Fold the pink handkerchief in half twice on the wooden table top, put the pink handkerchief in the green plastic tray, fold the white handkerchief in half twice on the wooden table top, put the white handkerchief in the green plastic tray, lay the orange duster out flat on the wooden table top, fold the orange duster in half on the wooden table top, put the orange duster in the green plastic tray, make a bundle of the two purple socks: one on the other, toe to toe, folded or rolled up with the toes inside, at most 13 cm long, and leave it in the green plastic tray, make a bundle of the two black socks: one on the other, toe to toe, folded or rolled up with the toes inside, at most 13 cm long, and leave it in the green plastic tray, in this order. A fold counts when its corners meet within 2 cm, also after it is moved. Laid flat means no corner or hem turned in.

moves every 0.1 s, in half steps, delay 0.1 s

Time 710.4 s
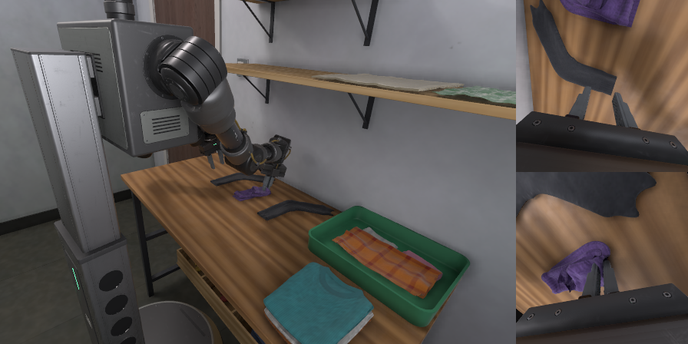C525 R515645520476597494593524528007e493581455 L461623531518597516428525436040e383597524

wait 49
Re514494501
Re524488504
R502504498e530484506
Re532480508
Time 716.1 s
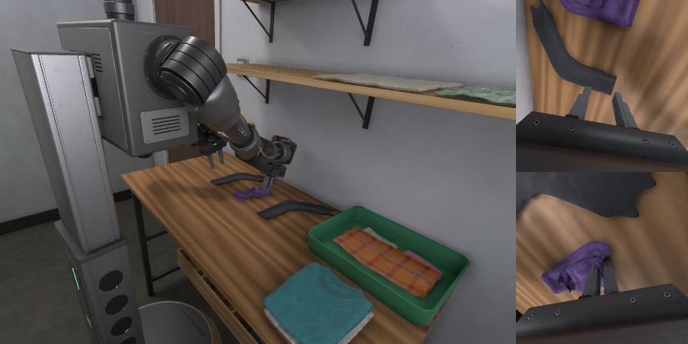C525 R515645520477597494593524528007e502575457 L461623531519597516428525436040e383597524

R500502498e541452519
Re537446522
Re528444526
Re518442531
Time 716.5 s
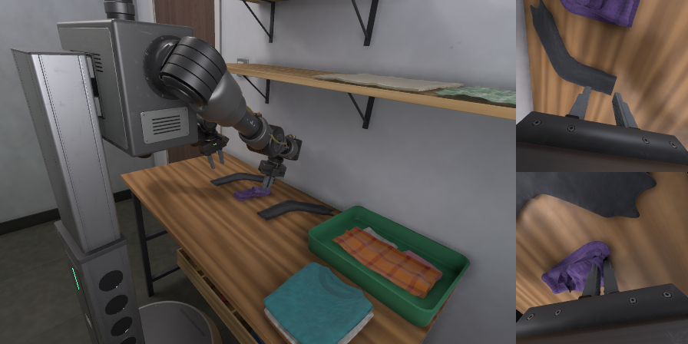C525 R515645520477597494593524528007e510565461 L461623531518597516428525436040e383597524

R500504498e508440535
R502502498e498440536
R508494505504502494500
R504484504506500492500
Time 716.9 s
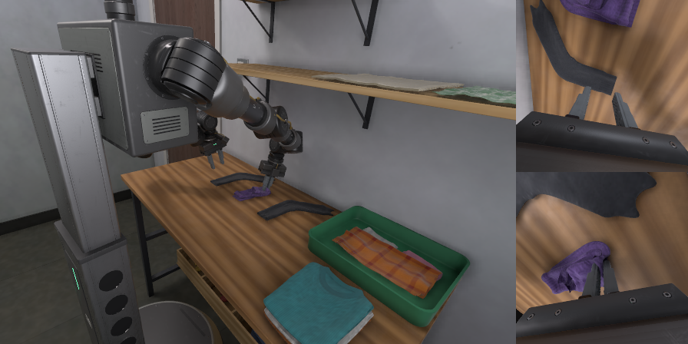C525 R515645520477597494593524528007e512553468 L461623531518597516428525436040e383597524

R498476500506498492500
R494474496507498490500e522538465
R494474494509498489500e530532462
R494472498511498487500e542508467
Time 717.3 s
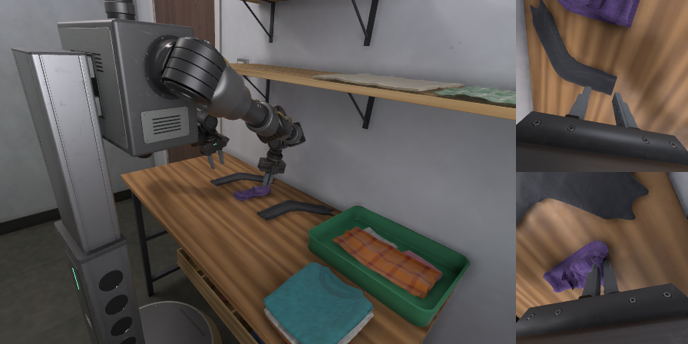C525 R516641520483598498594517529007e515557464 L461623531518597516428525436040e383597524

R490474497511496485500e548494467
R486474493511494483500e544496465
R485474491515492479500e538506462
R485474491518490475500e532504466
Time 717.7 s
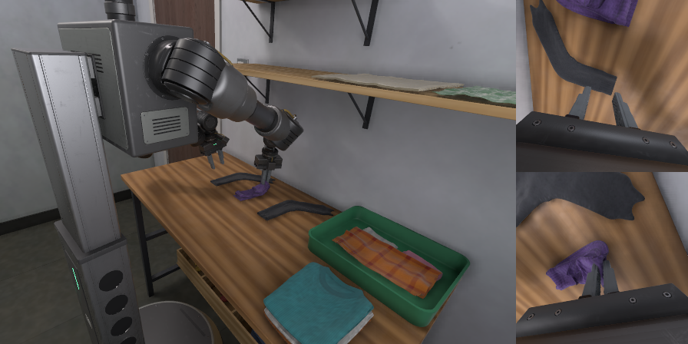C525 R514635519493600505594505533007e523558457 L461623531518597516428525436040e383598524

R481478489520488473500e528500472
R479480491520484471500e523496479
R475484486520482471500e519494485
R471488484518480471500e512490495
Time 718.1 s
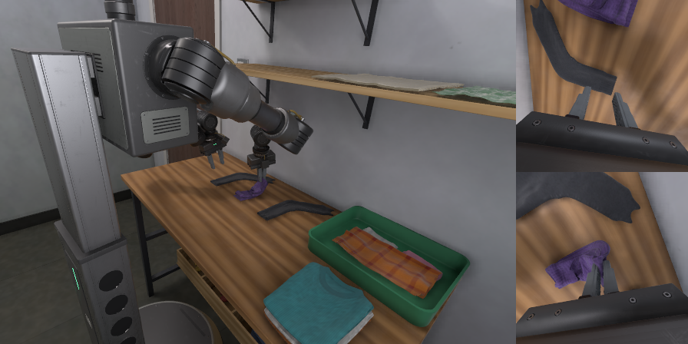C525 R510631517511598519590483539007e529558451 L461623531518597516428525436040e383597524

R469492484518482473500e506488502
R467498482516482475500e499488510
R465504482516482475500e493490516
R465508482514484477500e485492521
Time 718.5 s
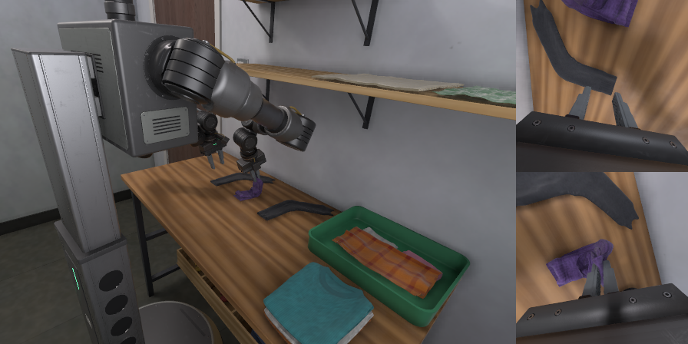C525 R504629513526591533579461547007e531556450 L461623531518597516428525436040e383597524

R467514482511486479500e478494527
R471516484509488481500e474496530
R477518486509490483500e472498528
R481518489507492484500e472502526
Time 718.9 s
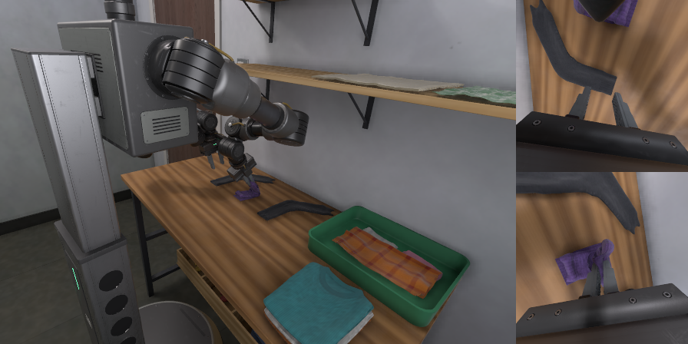C525 R498632510535583544567445550007e527555455 L461623531518597516428525436040e383597524

R483518489505494488500e471506520
R485518489505494490500e471508516
R489514491503496492500e477508513
R496508496
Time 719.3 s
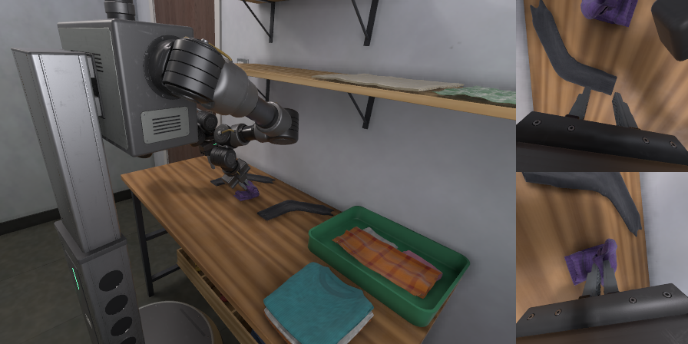C525 R494635508540577549559437551007e522556460 L461623531518597516428525436040e383597524

R500502500500500498500
hold
hold
R494502496502498500500
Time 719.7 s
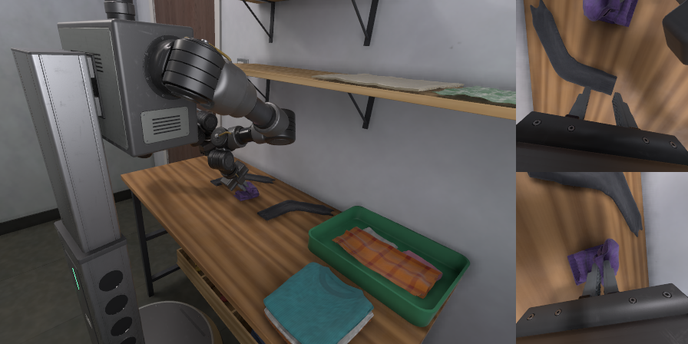C525 R493636507541576550558436551007e520556460 L461623531518597516428525436040e383597524

R490504493
R485506489502496498500
R483506489504496496500
R483508489
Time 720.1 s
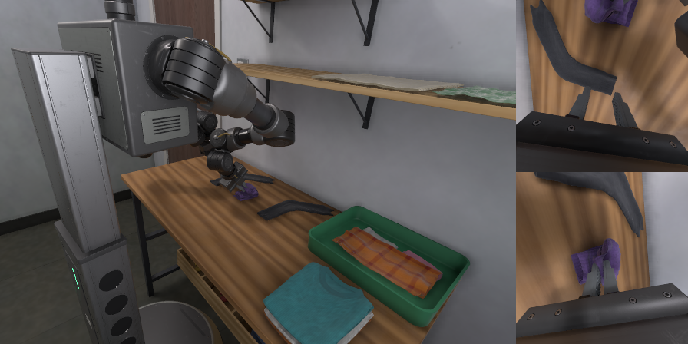C525 R492637506541576551557435551007e519558460 L461623531518597516428525436040e383597524

R489506491504498498500
R494504496
hold
hold
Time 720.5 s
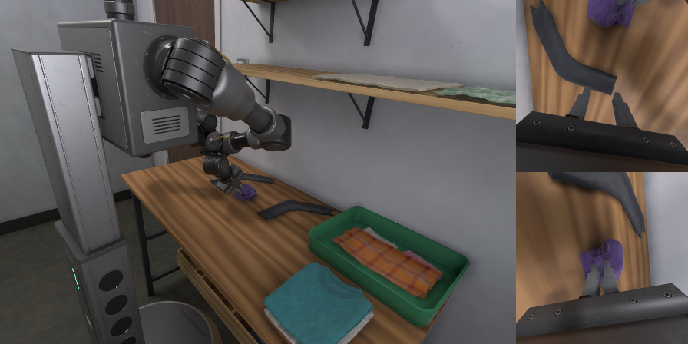C525 R489638504541574554555433550007e517561459 L461623531518597516428525436040e383597524

hold
hold
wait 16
R498496500500500500509e491482519
R498494500500500500519e484466535
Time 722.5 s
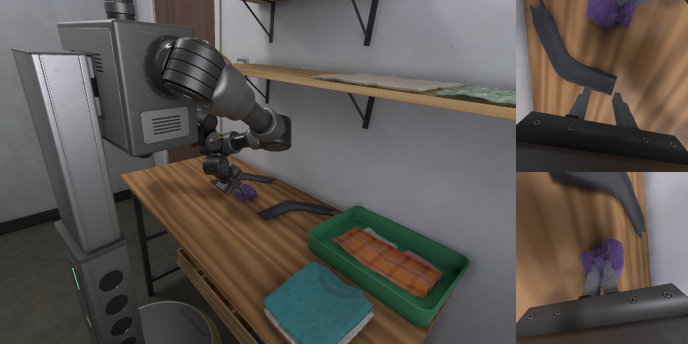C525 R489639504541574554555433550007e517561459 L461623531518597516428525436040e383597524

R496492500e475456545
R494492496500500500510e469454546
R489492491e457452553
R485494485e444450557
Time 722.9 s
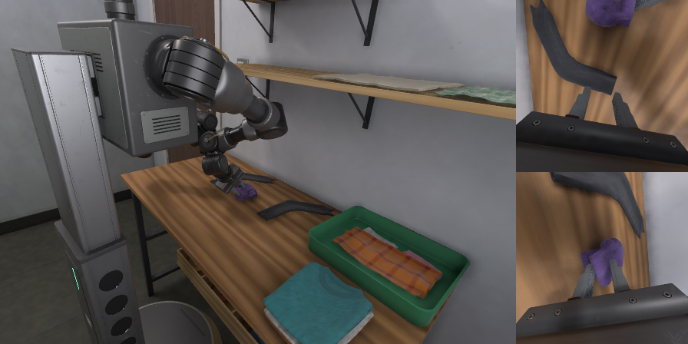C525 R488637504540574554555433550028e513553467 L461623531518597516428525436040e383597524

R483494481500498502500e447458545
R481492481498498504500e460466532
R485488483e475474522
R491484489496500504500e485474515
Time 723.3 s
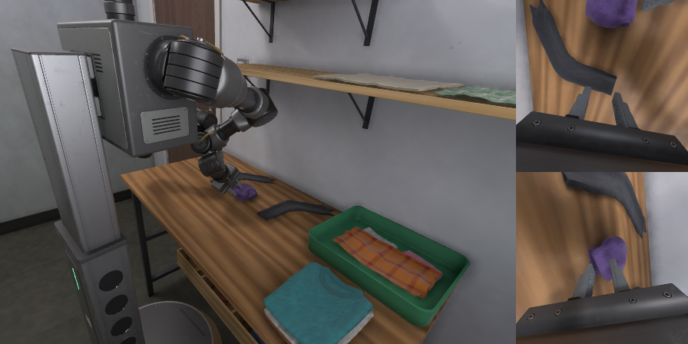C525 R485636500538575554556434551028e503545476 L461623531518597516428525436040e383597524

R498488494e495482508
Re500490504
hold
hold
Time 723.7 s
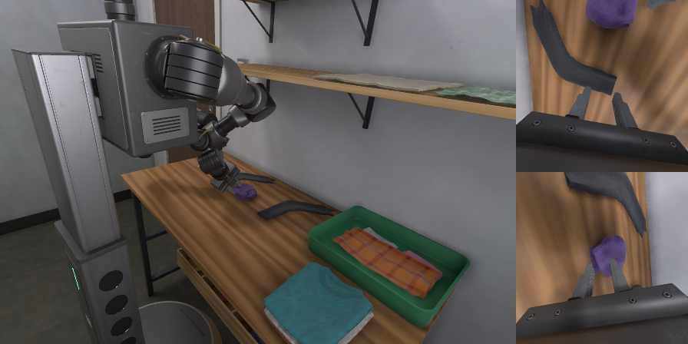C525 R484634499537576553556436552028e501541478 L461623531518597516428525436040e384597524

R498500500
hold
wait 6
R498500500
R484506495500500506500
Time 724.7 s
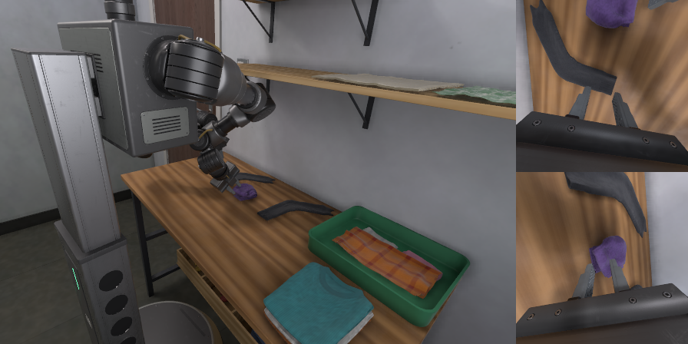C525 R484634499537576553556436552028e501541478 L461623531518597516428525436040e383597524

R457514487497498514500e511524487
R427522481496496524500e519538477
R399524478498496532500e524556467
R379516480501496540500e529568456
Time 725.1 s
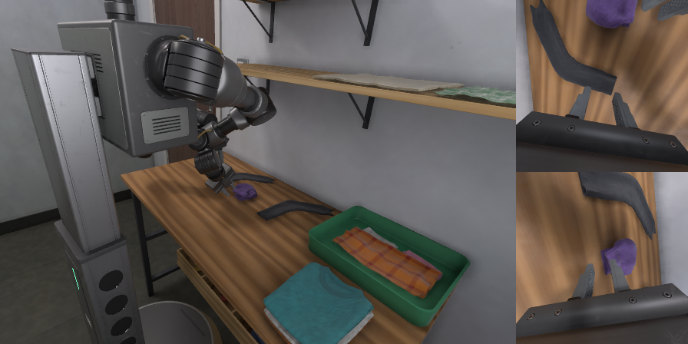C525 R476636497530580552561442554028e503545476 L461623531518597516428525436040e383597524

R369500484505498544500e534580442
R374482494509502547500e535588428
R393462507513508543500e534594414
R427448519518518539500e530596402
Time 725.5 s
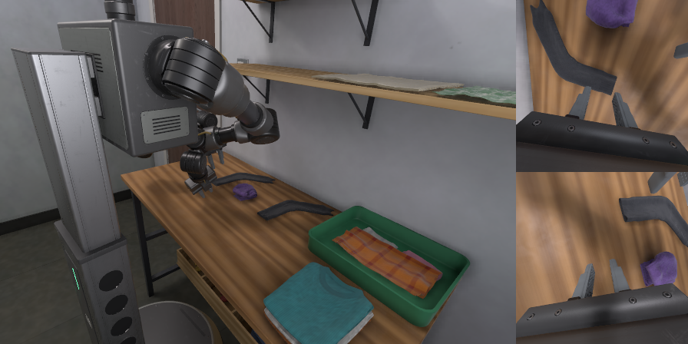C525 R451637494506584555575460553028e508561466 L461623531519597516428525436040e383597524

R468440528518526531500e527594390
R516444527517532523500e524586379
R559452520513538513500e520574379
R594464508508542505500e514562379
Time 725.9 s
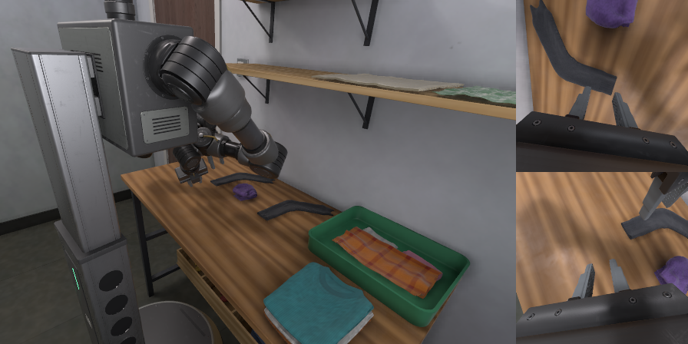C525 R443627499498578563589473536028e512581443 L461623531518597516428525436040e383597524

R617478491500542496500e510550382
R628492472495538492500
R627502458491534489500
R615506451489530489500e507516414
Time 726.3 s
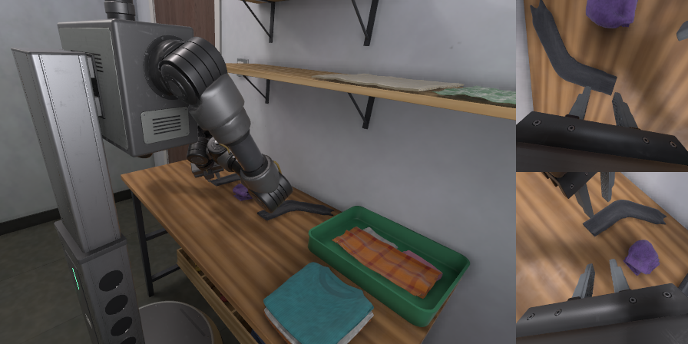C525 R468623497518578560596472508028e513595413 L461623531518597516428525436040e383597524

R593508454489524489500e508508434
R571506460491518491500
R544504473494512494500
R521500487
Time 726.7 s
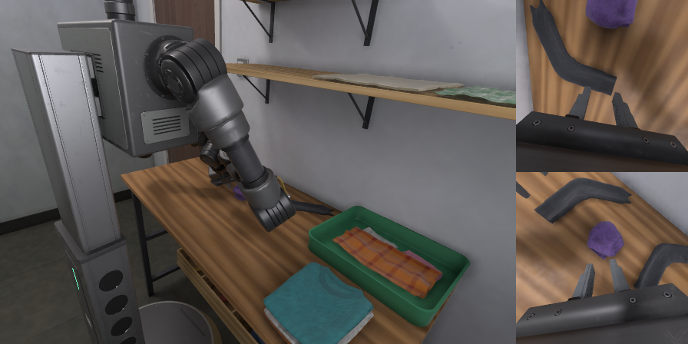C525 R484625489530580552594467496028e514596403 L461623531518597516428525436040e383597524

hold
R500500500498500500500
hold
R498500500
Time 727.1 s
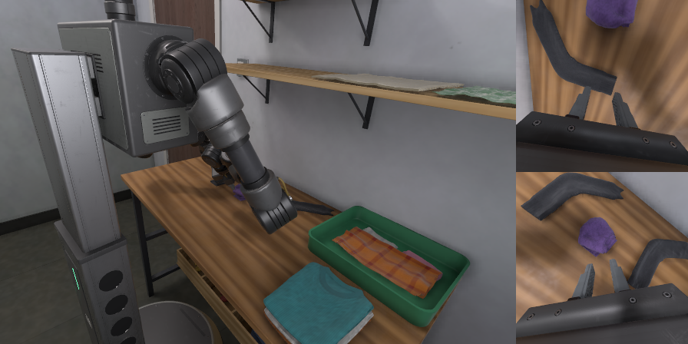C525 R487625487532580550594466495028e514596401 L461623531518597516428525436040e383597524

R500498502500502500505
R500500506500508504500
R501500510500512506511
R501500512497514508500
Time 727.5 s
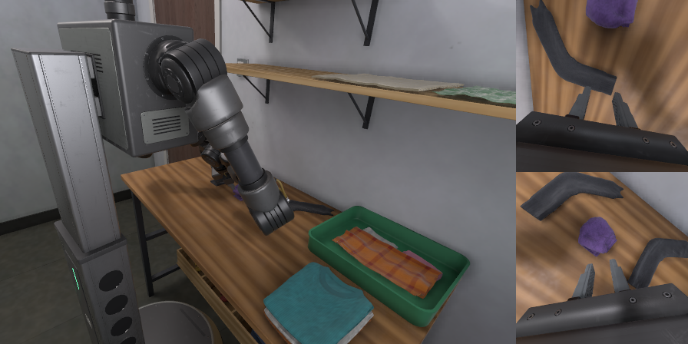C525 R487625488532581549594467493032e512597401 L461623531518597516428525436040e383597524

R501500512497516510509
R501502512497518510500
R503500514497520510510
R505500518495522512500
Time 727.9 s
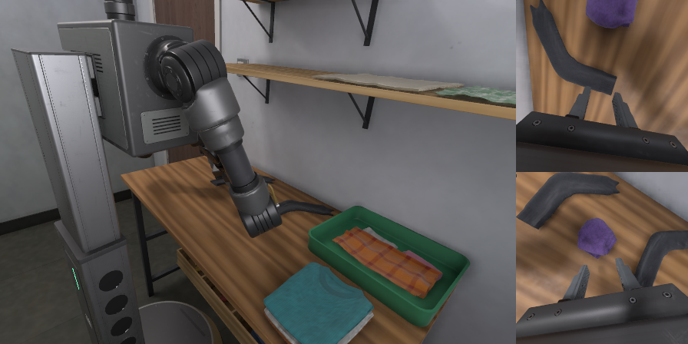C525 R487625490532584544595473483048e505600402 L461623531518597516428525436040e384597524

R505502520495524514512
R505502522495528516500
R506502524495530516513
R508502527495532518500
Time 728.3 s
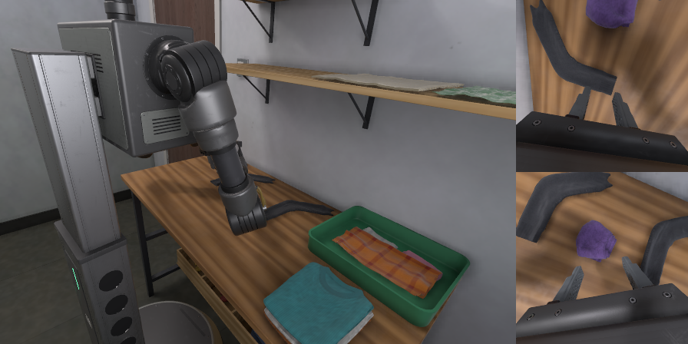C525 R488625494531588535593481468070e496603407 L461623531518597516428525436040e384597524

R510502529495532518514
R510504529495534518500
R512506529493534518509
R514510531493534520500
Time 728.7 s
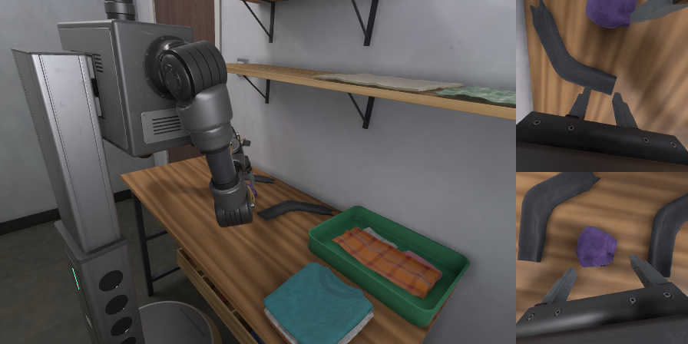C525 R490626500526593525585491448098e488603415 L461623531518597516428525436040e383597524

R516516531493532520503
R516526529495530518500
R515532523495524516500
R509536513495516512500
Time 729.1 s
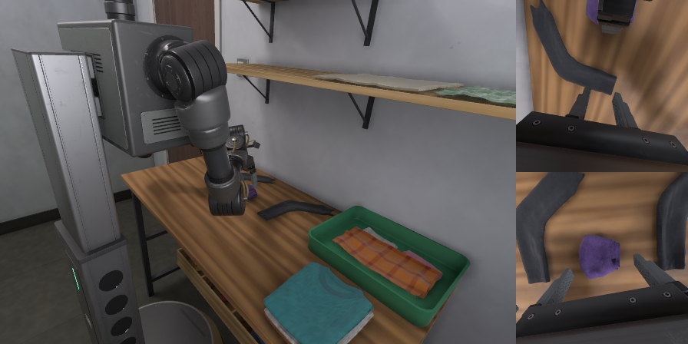C525 R493629506517597515572498430109e482602424 L461623531518597516428525436040e383597524

R504536504495508508500
R502536502496502506500
R500536500496500506500
R500534500496500504500
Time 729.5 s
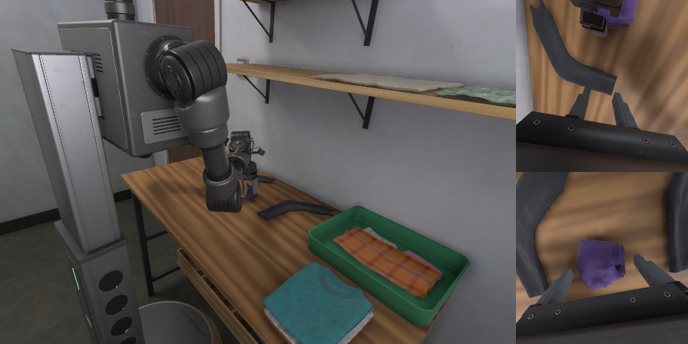C525 R494638508511599510566500425109e480601427 L461623531518597516428525436040e383597524

R500532500496500504500
R502530500
R500526500498500504500
R500514498
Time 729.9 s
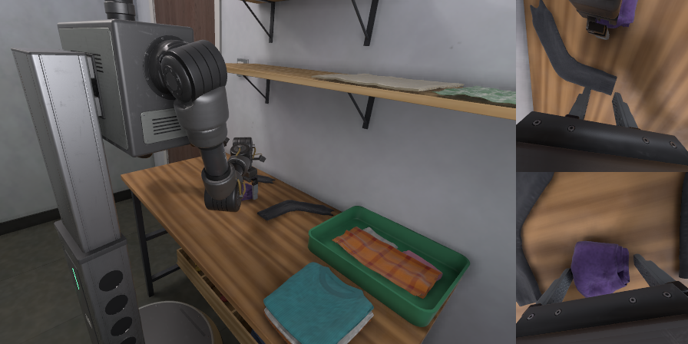C525 R494643508509599508566500425109e479601427 L461623531518597516428525436040e383597524

hold
hold
hold
R500500500500500500497
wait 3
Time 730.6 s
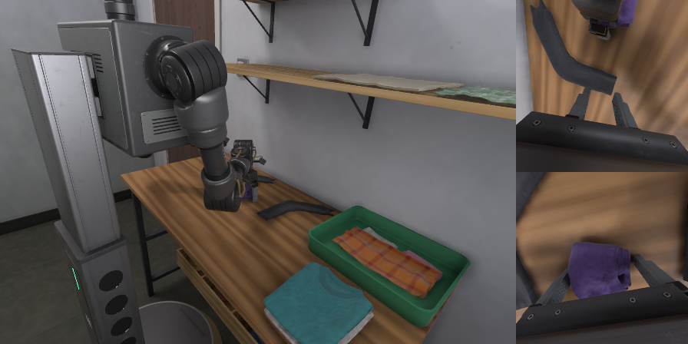C525 R494645508508599507566500425109e479601428 L461623531518597516428525436040e383597524

hold
R500500500
hold
R500500500500500500497
hold
R500500500500500500497
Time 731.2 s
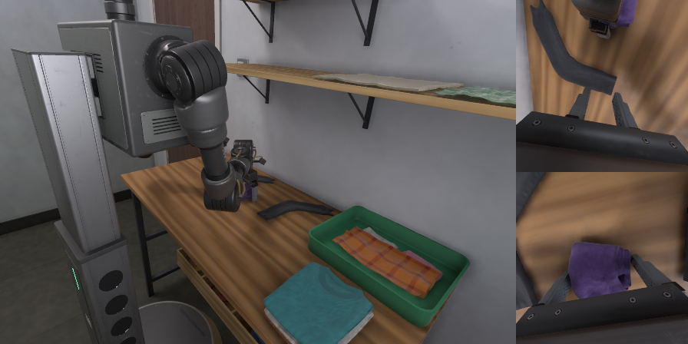C525 R494645508508599507566500425103e479601428 L461623531518597516428525436040e383597524

hold
hold
R500500500500500500497
hold
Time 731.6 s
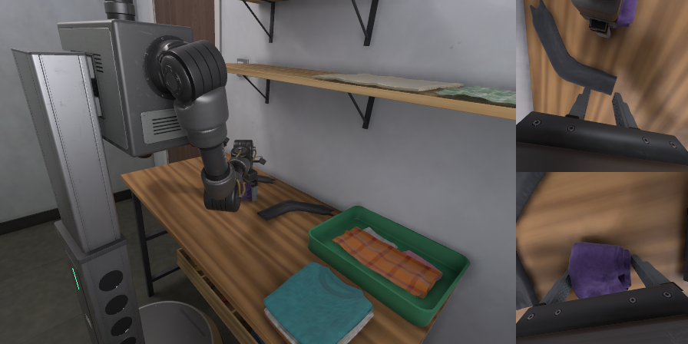C525 R494645508508599507566500425097e479601428 L461623531518597516428525436040e383597524

R500500500500500500497
hold
R500500500500500500497
hold
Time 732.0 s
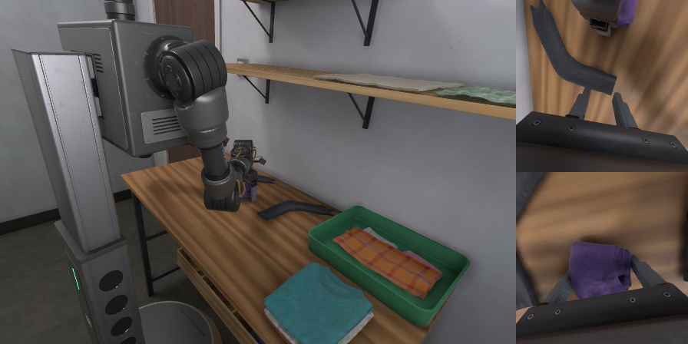C525 R494645508508599507566500425094e479601428 L461623531518597516428525436040e383597524

R500500500500500500497
hold
R500500500500500500497
hold
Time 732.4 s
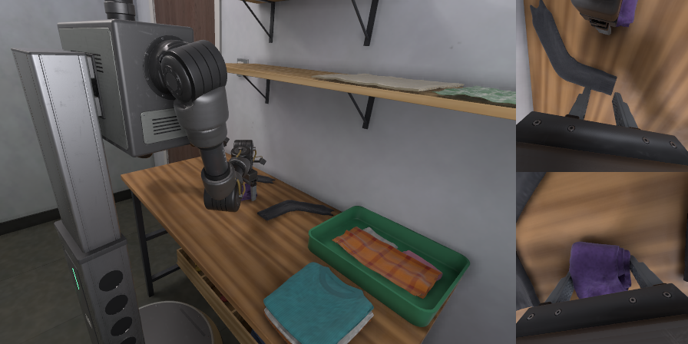C525 R494646508508599507566500425088e479601428 L461623531518597516428525436040e383597524

R500498500500500500497
hold
R500500500500500500497
hold
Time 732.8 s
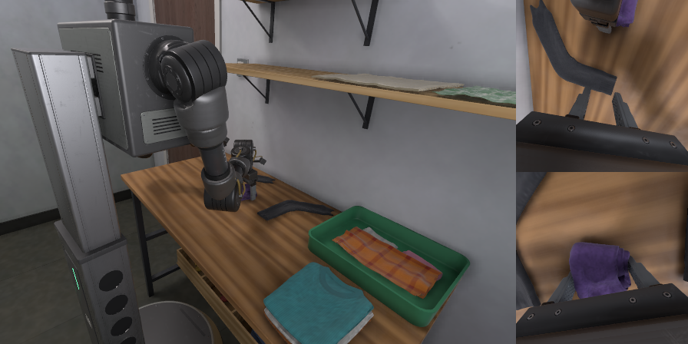C525 R494645508508599507566500425082e479601428 L461623531518597516428525436040e383597524

R500500498500500500497
hold
R500500500500500500497
hold
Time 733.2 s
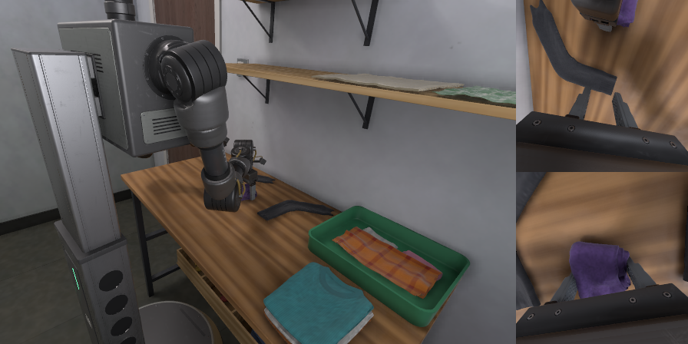C525 R494645508508599507566500425076e479601428 L461623531518597516428525436040e383597524

R500500500500500500497
hold
hold
hold
hold
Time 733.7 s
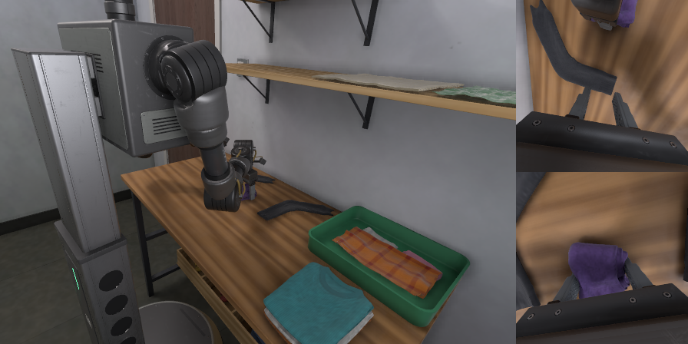C525 R494645508508599507566500425070e479601428 L461623531518597516428525436040e383597524

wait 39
R500500500500500500497
hold
hold
R498498500500500500497
hold
R500500500500500500497
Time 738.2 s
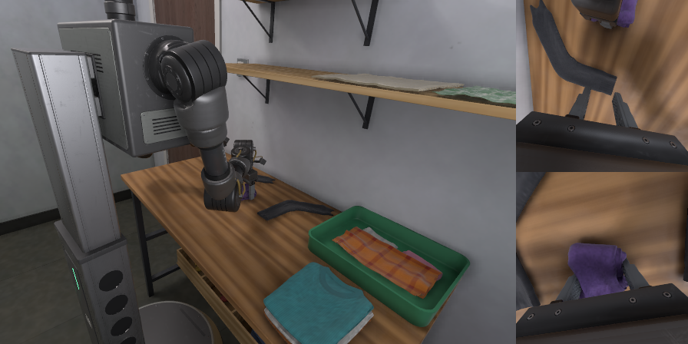C525 R494645508508599507566500425064e479601428 L461623531518597516428525436040e383597524

hold
hold
R500500500500500500497
hold
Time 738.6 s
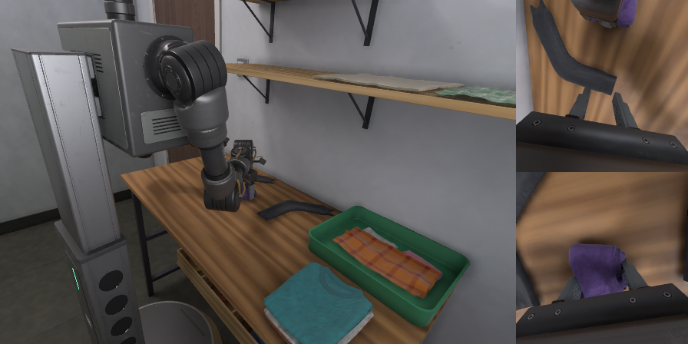C525 R494645508508599507566500425061e479601428 L461623531518597516428525436040e383597524

R500500500500500500497
hold
R500498500500500500497
hold
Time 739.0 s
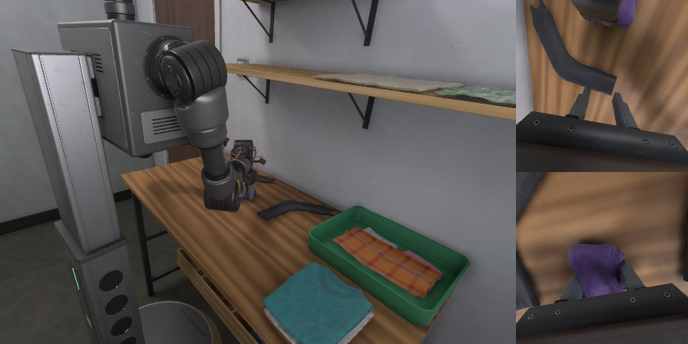C525 R494646508508599507566500425055e479601428 L461623531518597516428525436040e383597524

hold
R500500500500500500497
hold
R500500500500500500497
